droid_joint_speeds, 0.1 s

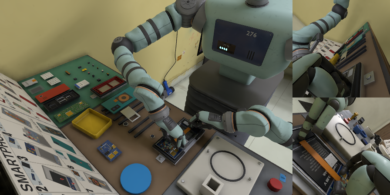R joints 69 41 -62 101 100 -64 -8, 465 3 16, 0 3 -100, 1 100 3, 8, tips 14 25 90, 15 54 92, 6 37 60. L joints 26 43 -41 133 57 -49 12, 361 14 26, 14 -43 -89, -37 81 -45, 0, tips 18 -37 67, 14 -43 105, 5 -37 62. Torso joints 163. Base. Camera 804 197 537, -56 -52 -64, -69 73 1

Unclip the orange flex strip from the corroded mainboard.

[0.00, 0.00, 0.00, 0.00, 0.00, 0.00, 0.00, 0.92, 0.000, 0.000, 0.000, 0.000, 0.000, 0.000, 0.000, 0.000, 0.000, 0.00, 0.00, 0.00, 0.00, 0.00, 0.00, 0.00, 1.00, 0.000, 0.000, 0.000, 0.000, 0.000, 0.000, 0.000, 0.000, 0.000, 0.000, 0.000, 0.000, 0.00]
